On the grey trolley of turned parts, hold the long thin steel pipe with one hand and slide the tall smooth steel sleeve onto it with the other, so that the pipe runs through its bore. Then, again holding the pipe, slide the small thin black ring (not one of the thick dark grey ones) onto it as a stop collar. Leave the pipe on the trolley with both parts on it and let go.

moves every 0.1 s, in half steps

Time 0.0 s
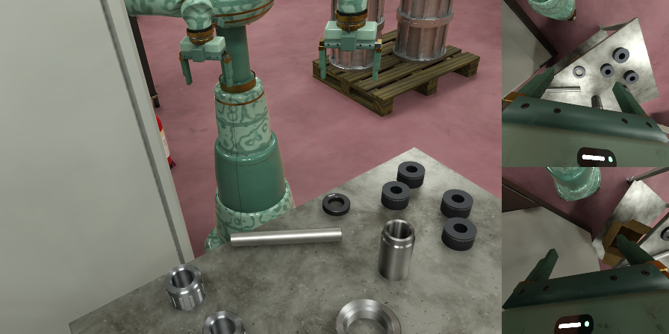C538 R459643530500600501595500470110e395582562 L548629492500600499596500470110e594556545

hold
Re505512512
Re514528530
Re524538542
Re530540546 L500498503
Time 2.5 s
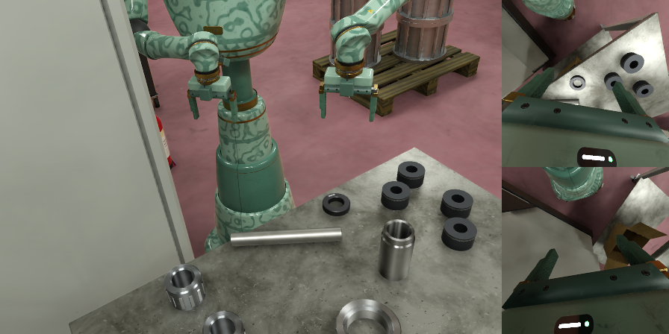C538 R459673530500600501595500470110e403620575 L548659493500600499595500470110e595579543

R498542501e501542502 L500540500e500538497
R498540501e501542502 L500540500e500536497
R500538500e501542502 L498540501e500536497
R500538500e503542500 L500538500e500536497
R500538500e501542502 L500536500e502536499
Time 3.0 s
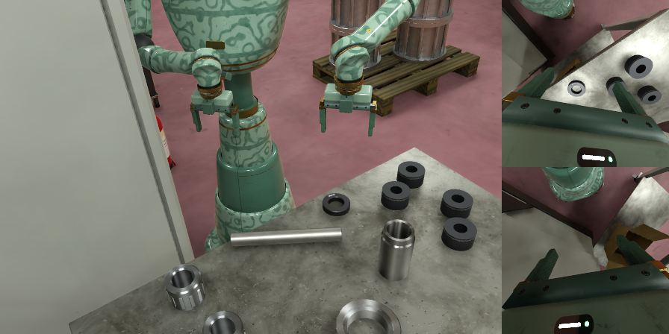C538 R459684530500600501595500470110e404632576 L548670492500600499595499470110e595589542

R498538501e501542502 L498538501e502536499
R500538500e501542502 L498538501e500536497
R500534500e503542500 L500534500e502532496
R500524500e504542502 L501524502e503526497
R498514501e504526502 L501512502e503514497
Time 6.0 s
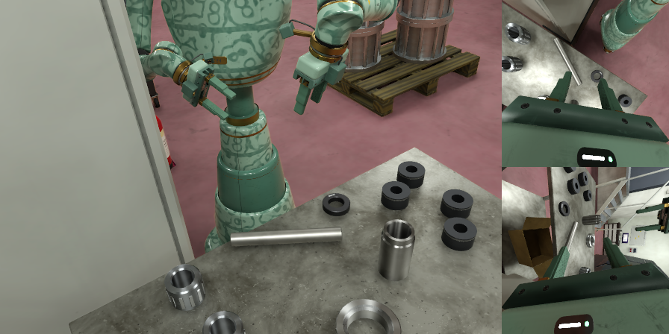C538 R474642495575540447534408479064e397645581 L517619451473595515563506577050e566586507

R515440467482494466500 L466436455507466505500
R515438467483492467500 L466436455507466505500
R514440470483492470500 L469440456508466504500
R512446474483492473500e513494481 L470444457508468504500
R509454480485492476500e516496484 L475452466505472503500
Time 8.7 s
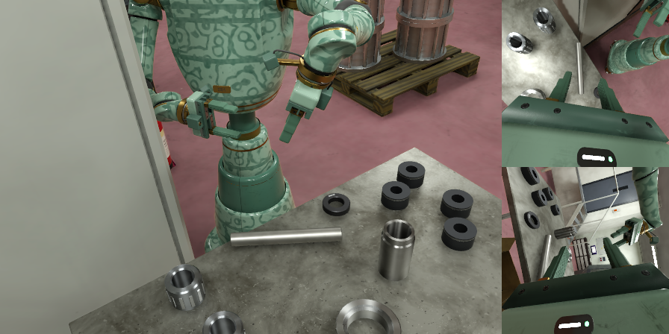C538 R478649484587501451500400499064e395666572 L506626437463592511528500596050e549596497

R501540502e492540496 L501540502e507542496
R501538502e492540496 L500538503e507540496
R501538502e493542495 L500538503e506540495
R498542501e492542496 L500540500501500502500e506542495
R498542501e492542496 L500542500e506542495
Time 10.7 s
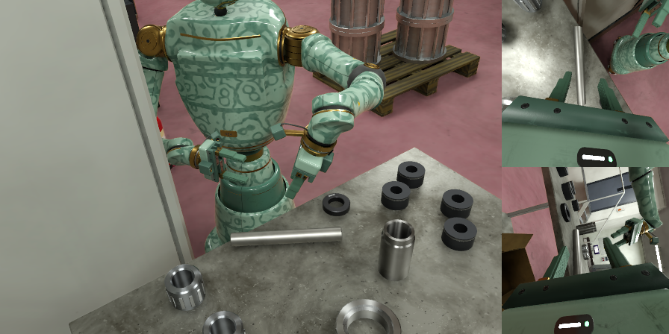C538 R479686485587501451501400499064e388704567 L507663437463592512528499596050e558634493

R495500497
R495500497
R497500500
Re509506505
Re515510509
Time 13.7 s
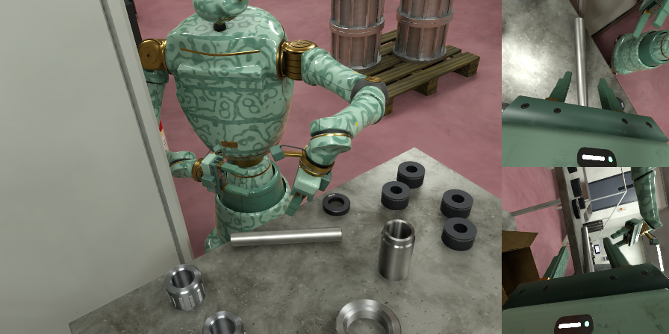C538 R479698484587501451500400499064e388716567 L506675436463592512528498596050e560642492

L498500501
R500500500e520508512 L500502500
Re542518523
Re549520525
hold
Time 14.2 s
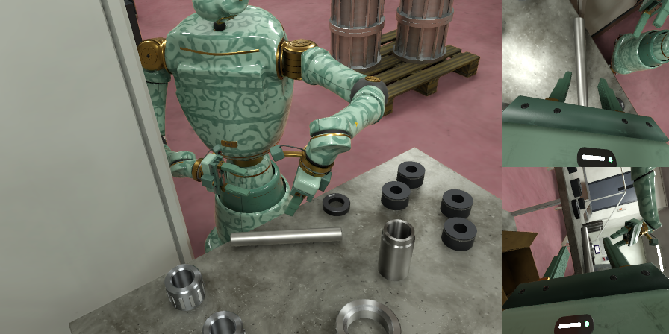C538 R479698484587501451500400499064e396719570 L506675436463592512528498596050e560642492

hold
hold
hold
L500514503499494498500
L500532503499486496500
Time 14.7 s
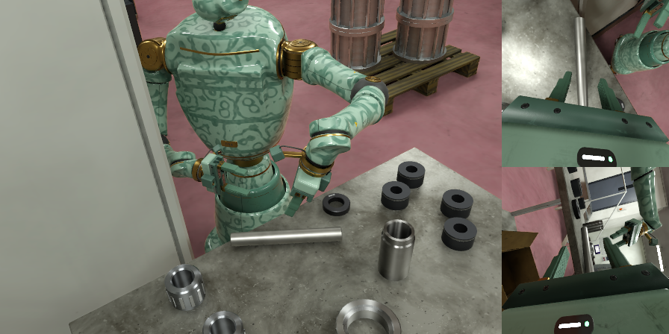C538 R479698484587501451500400499064e396719571 L506675436463592512528499596050e561642492

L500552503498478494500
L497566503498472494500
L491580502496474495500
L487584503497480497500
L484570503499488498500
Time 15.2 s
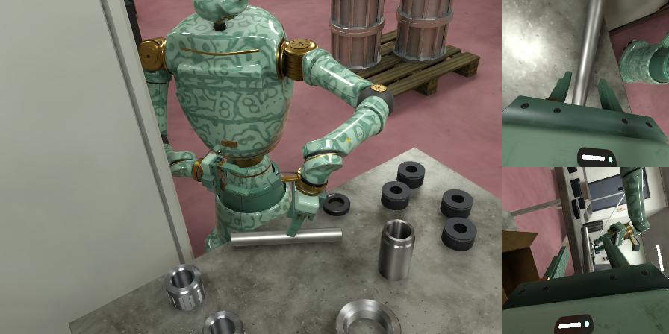C538 R479698484587501451500400499064e396719571 L504695437467594502505500600050e565650495

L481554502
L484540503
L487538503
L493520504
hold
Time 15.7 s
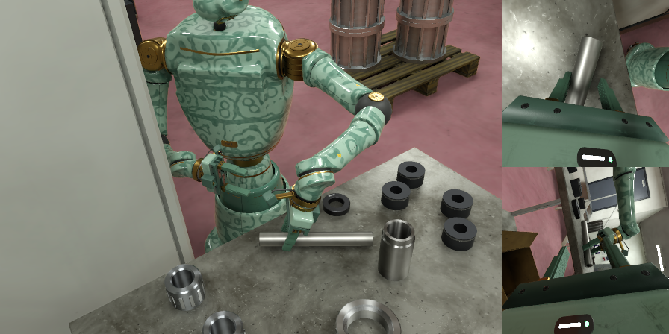C538 R479698484587501451500400499064e396719571 L501705436467594501503501600050e564654494

hold
hold
L500504500503506500505
L505502493503510500500
L514500489503512500500
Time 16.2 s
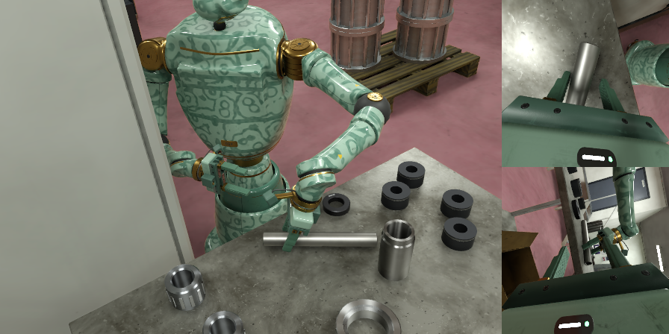C538 R479698485587501451500400499064e396719571 L502705436467594502507500600054e563655494

L524498485500510500500
L544498487500506500500
R501498502 L560498492
L563500492
L557500494
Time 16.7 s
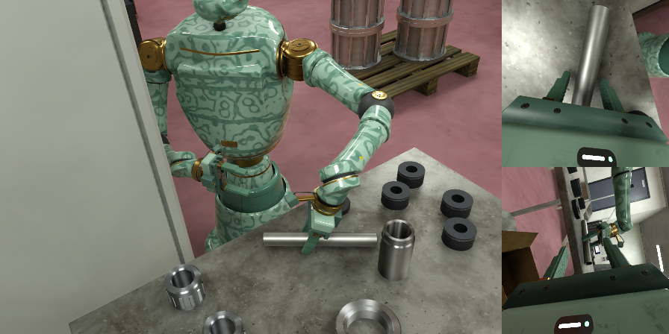C538 R479698485587501451500400499064e396719571 L515705433466594504512500599055e566655496

L545502494
R500500500 L533504496
L520504499
hold
hold
hold
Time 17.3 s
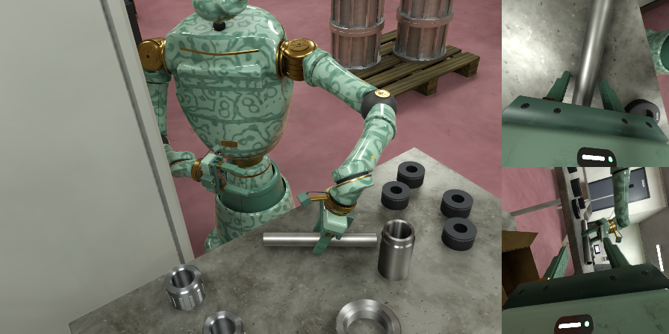C538 R479698484587501451500400499064e396719571 L520705433466594504512500599055e569655497

L504504502500498497460
L504504502500498497460
L504504502502500499460
L503504503502500499469
hold
hold
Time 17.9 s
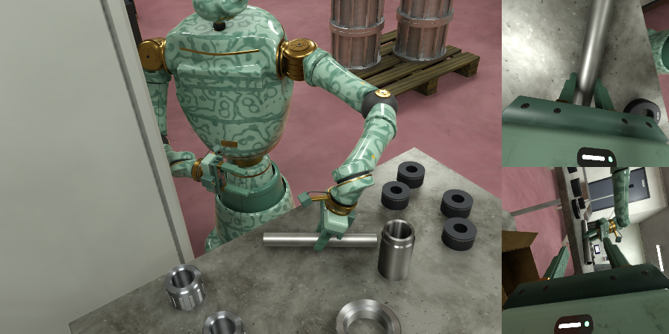C538 R479698484587501451500400499064e396719571 L521705432466594503512501599031e569655497

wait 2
L501504502
hold
L500496503
L499482506502502499500
L493474516502506499500
L477470532500514500500
L469476544498520501500
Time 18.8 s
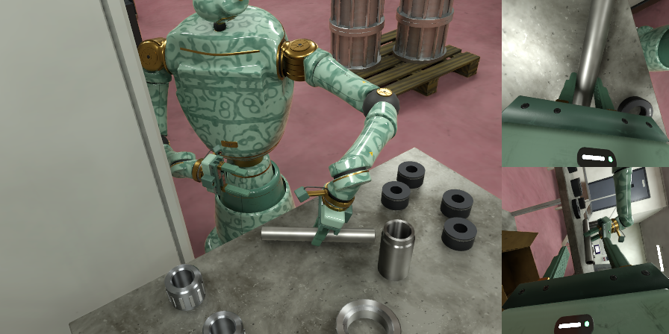C538 R479698484587501451500400499064e396719571 L519703436468594506517499599031e570653498

L470476545498522501500
L471480547501522502500
L470484548501522502500
L470488548500522503500
L471488547498522501500
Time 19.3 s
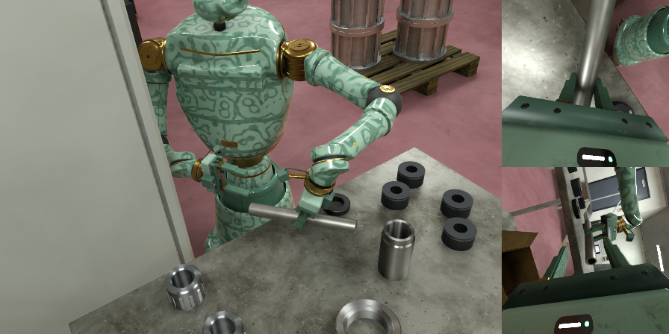C538 R479698484587501451500400499064e396719571 L511700448469594512537500593031e572653499

L473488540500520500500
L479488531501516502500
L487490519501508502500
L495492509
hold
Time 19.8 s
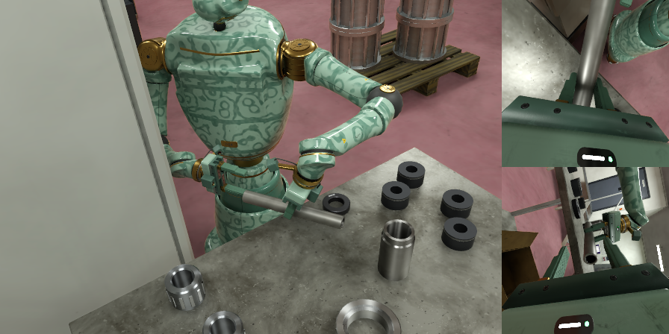C538 R479698484587501451500400499064e396719571 L506700455471594516548500588031e572653499

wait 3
L500492503
L500490503
hold
hold
L500494503
hold
R503498495
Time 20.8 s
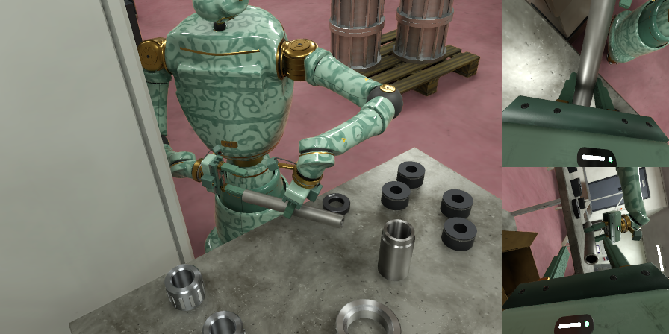C538 R479698484587501451500400499064e396719571 L506699455471594516547500588031e572652499

R509498482
R516496466500498500500e523492468
R522496451
R527496444499498498500
R531496443499498498500
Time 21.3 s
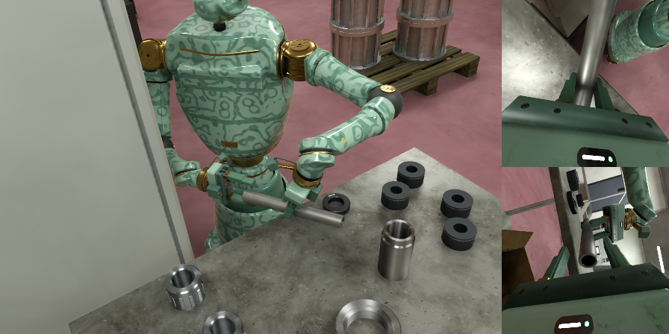C538 R485697472588500452500400500064e402716561 L506699455471594516547500588031e572652499

R537496451500498500500
R542498463
R539498475498500501500
R533498486
R521498493
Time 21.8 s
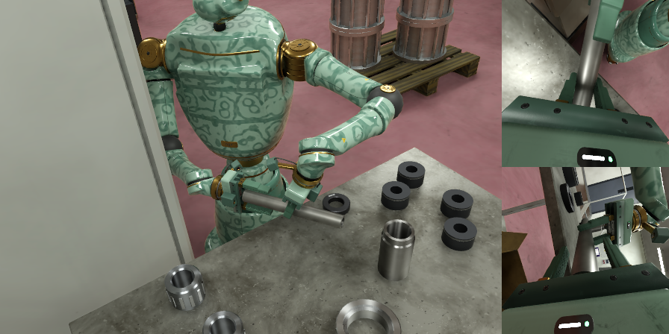C538 R495697463588500453500400500064e412710552 L506699455471594516547500588031e572652499

R509500498
hold
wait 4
R497496503
hold
hold
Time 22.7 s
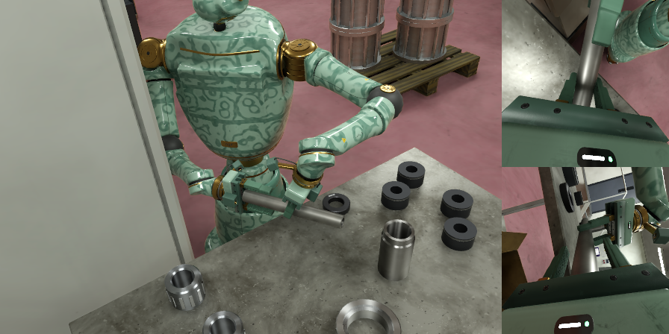C538 R495697463588500453500400500064e413710551 L506699455471594516547500588031e572653499

R500498503
hold
R500498503500500500460
R500498503500500500460
R500498503500500500460
R500498503500500500469
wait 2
L500498503500502500540
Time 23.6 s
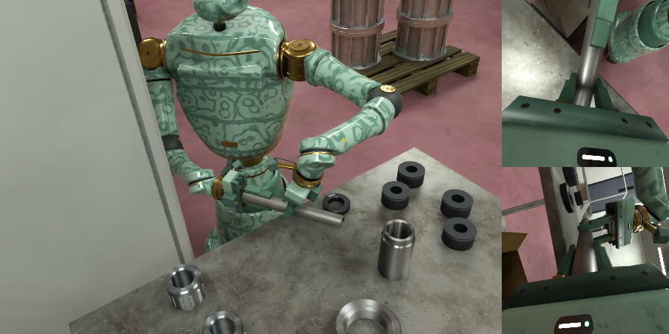C538 R495697463588500453500400500031e413710551 L506699455471594516547500588031e572653499

L500498503500502500540
L501496502500500500540
L501498502499500498540
L500500503499500498539
L500500503500500500500
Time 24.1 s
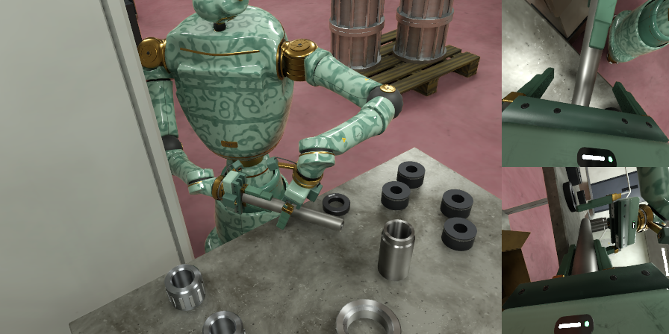C538 R495698463588503453503400499031e412710551 L506699455471594516548500588110e572652499

hold
L500498503
hold
hold
L503490500
L506474498
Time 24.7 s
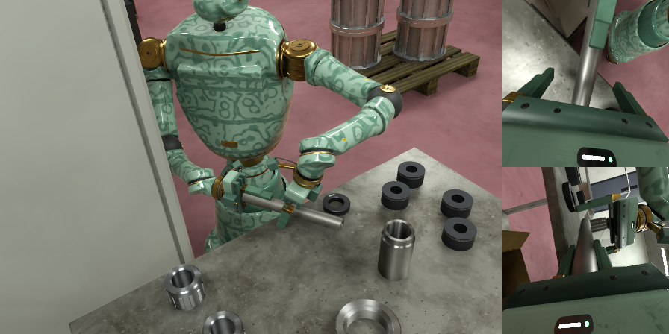C538 R495698463588503453502400499031e412710551 L506699455471594516548500588110e572652499

L515454493497500497500
L526436484495500491500
L529442476490502485500
L530466470485504476500
L531486469481502471500
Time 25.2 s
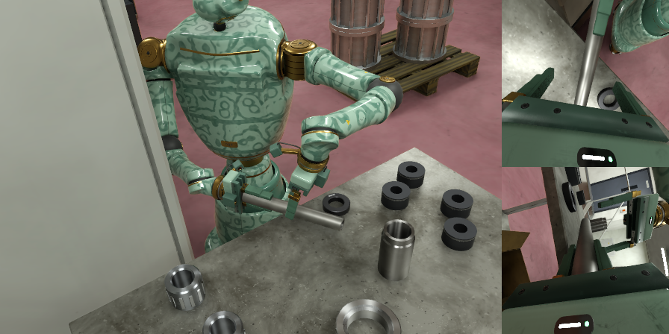C538 R495698463588503453502400499031e412710551 L513686449482598510549500587110e571645498

L532490466480502470500
L530488467479502468500
L530488467479502468500
L530488470480502470500
L531488469480504470500
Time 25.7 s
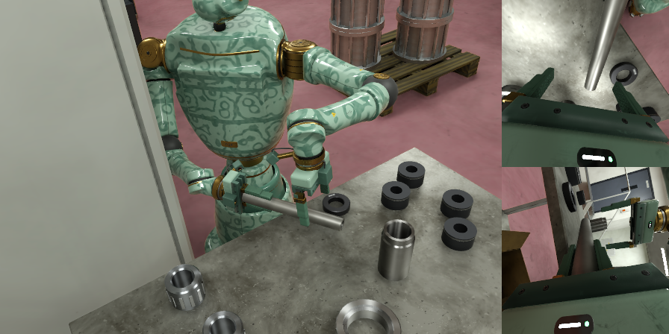C538 R495698463588503453502400499031e412710551 L522683440511599491551502586110e567642496

L533488470482504468500
L531486472482502468500
L533486470480502470500
L534486472480502470500
L534486475480502470500
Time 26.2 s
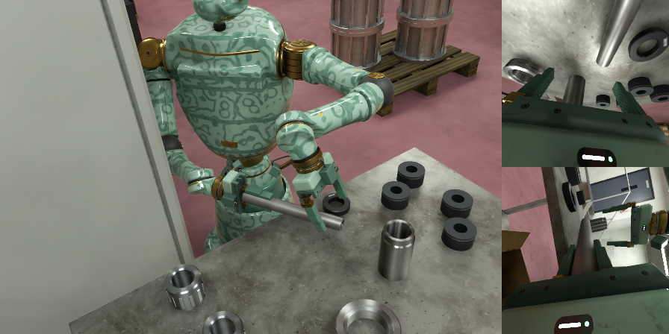C538 R495698463588503453502400499031e412710551 L531680431538589474553502585110e564640494

L534484475480504470500
L535484476480504470500
L535484476480502470500
L535482476480502470500
L535482476480502470500
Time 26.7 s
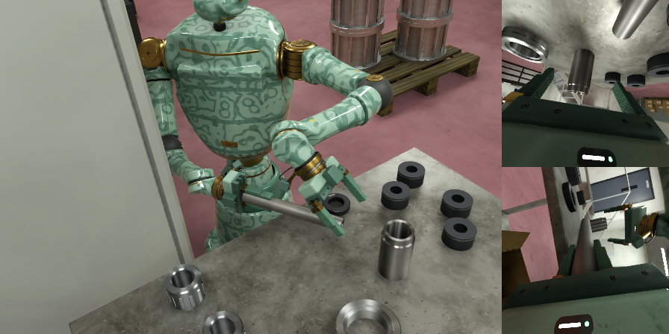C538 R495698463588503453502400499031e412710551 L540676424560568459555501583110e563642493

L535482479481502471500
L530484480484502474500
L524486485487502477500
L515490490489502483500
L509492495492502491500
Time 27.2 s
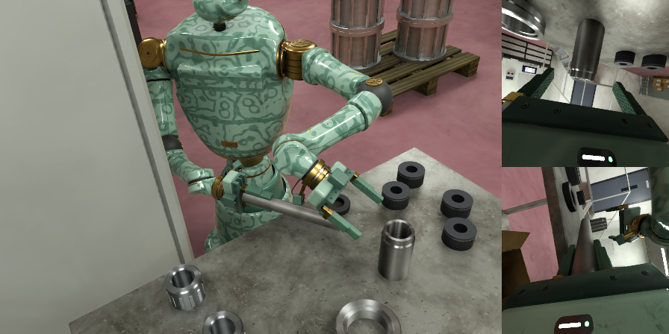C538 R495698463588503453502400499031e412710551 L548673419573547450557500582110e563644494

hold
hold
L500498503
hold
L504504499
L511514494
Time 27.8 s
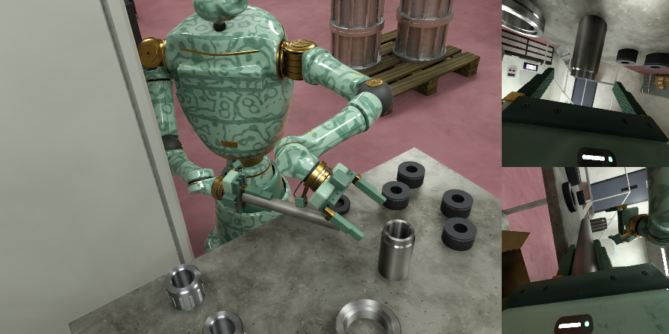C538 R495698463588503453502400499031e412710551 L549673418573545449557500582110e564644494

L520528489
L529542481
L533550478
L538552477
L536546478
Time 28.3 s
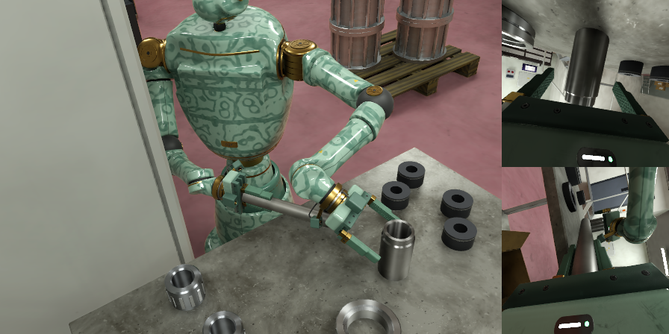C538 R495698463588503453502400499031e412710551 L557685412573545449557500582110e565649494

L532534479
L527524483
L521516488
L515510493
hold
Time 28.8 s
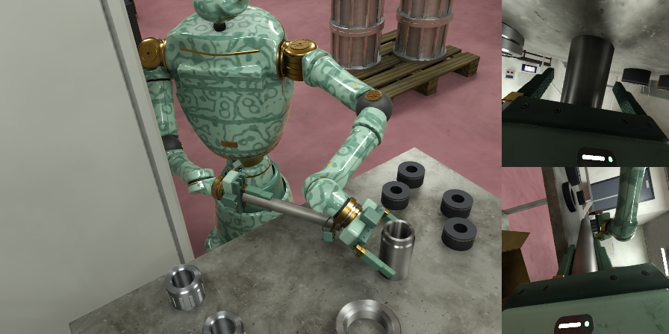C538 R495698463588503453502400499031e412710551 L564692407573545449557500582110e564652494

hold
hold
L500496503
hold
L500496503
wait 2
R501488504495500491500 L500496503500500500460
R501486504494500489500 L500496503500500500460
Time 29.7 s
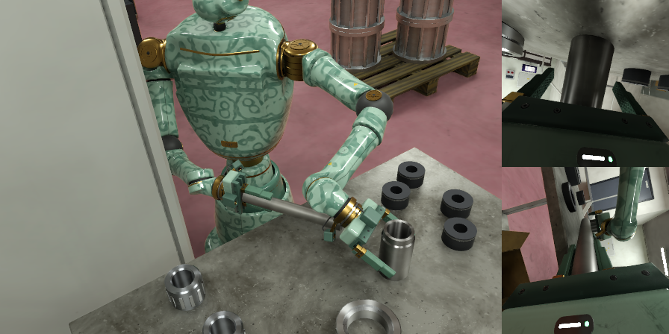C538 R495698463588501453501400499031e412710551 L564692408573545449557500582110e565652494

L500498503500500500460
L500498503500500500460
L500498503500500500460
L501494502500500500490
L501480502500500500490
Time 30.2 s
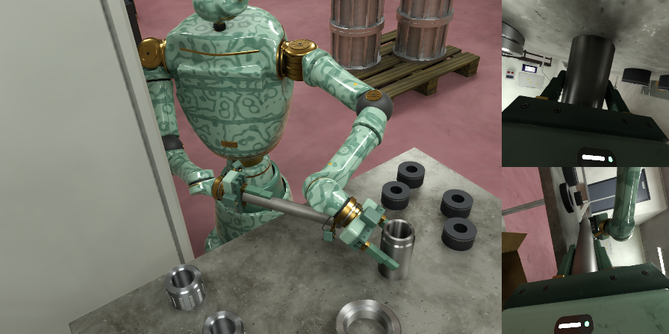C538 R495697463588500453500400500031e413710551 L564692407573546449557500582067e565652494

L500464503501500502490
L496454508503500510500
L493456516508500519500
L488466523512500527500e515476509
L489478522513500528500e515480509
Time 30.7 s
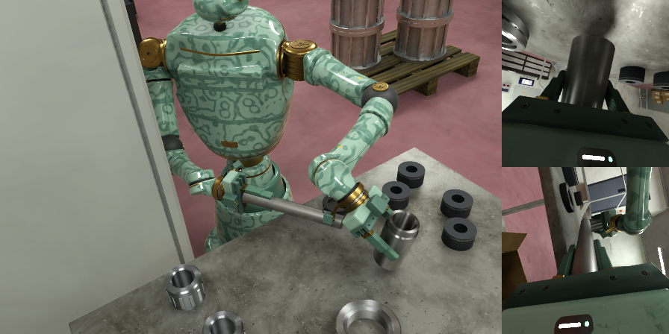C538 R495697463588500453500400500031e413710552 L563686410563562454557502582067e568648496

L489486522514500530500e515486509
L489490522514500530500e513488510
L489488522514500530500e512488508
L488486523514500530500e510490510
L488488523515500531500e509494508
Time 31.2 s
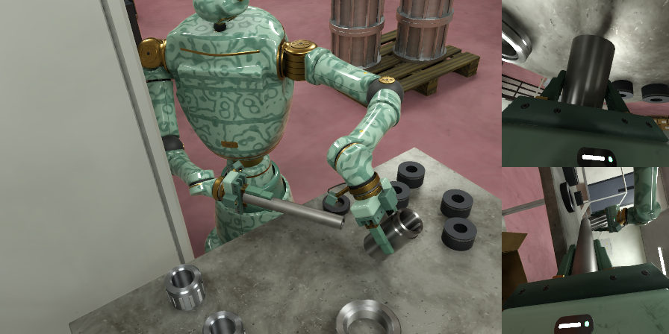C538 R495697463588500453500400500031e413710552 L561688414541585466556506582067e571646499

L488488523514500533500e508492504
L488490523513500531500e508494504
L488488520514500530500e504496505
L488488523515500531500e503496503
L489490525515500531500e503498503
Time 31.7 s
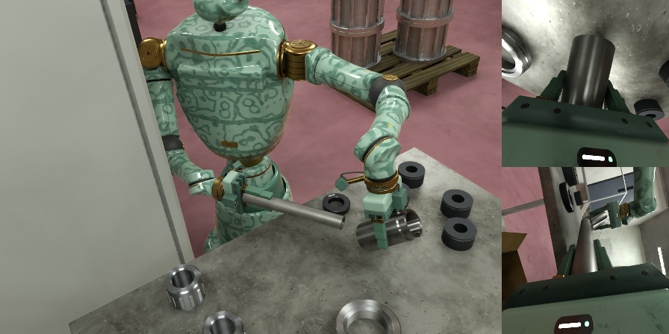C538 R495697463588500453500400500031e413710551 L559689419513597480554510584067e573645500

L491490523514500530500e503500503
R499490506 L489490522514500533500e501496502
L489492522514500533500e497500497
L489490522515500531500e492502494
L491490523515500531500e491504492
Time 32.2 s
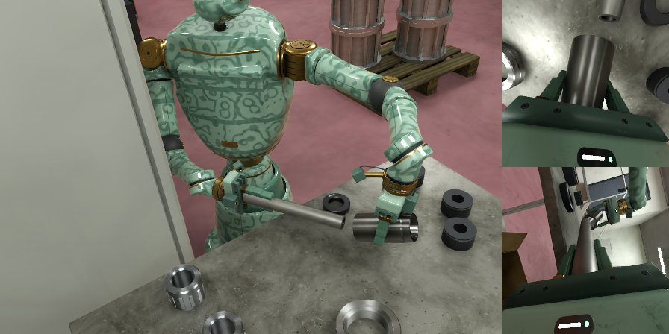C538 R496697463588500453500400500031e413710551 L557691424483598495551513585067e573646500

L492490522515500531500e489504493
L492492522515500531500e485504491
L491492520515500531500e479504487
L490496516513500525500e479506487
Re509502505 L488504517510500518500e488512492
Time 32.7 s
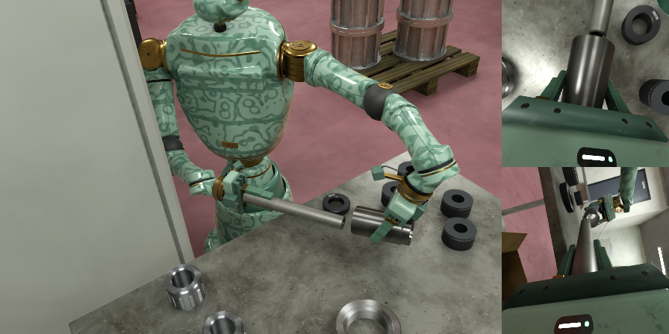C538 R496698463588500453500400500031e413710551 L555694429457590509548514587067e569649497

L489510515506500511500
L489510512
L492504509
hold
hold
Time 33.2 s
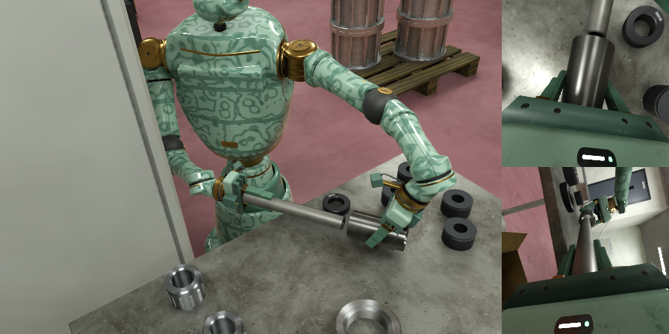C538 R496698462588500453500400500031e413710552 L553699430454588510547514587067e569652497

hold
L492492509
L483498514
L480494517
L478486518
